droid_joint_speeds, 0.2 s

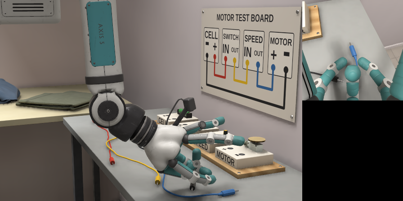R joints 72 75 99 -60 -52 150, 391 -472 52, 79 -23 -57, -60 -45 -66, 93, tips 0 -124 124, 111 -36 129, 11 15 146, 13 -17 93, -18 -6 146. Torso joints 872. Base. Camera -40 -1259 383, 35 91 -20, 93 -36 -1

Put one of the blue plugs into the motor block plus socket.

[0.03, 0.07, -0.04, -0.01, -0.06, -0.03, 0.41, 0.000, 0.000, 0.000, 0.000, 0.000, 0.000, 0.000, 0.000, 0.000, 0.000, 0.000, 0.000, 0.000, 0.000, 0.000, 0.000, 0.000, 0.000, 0.00]
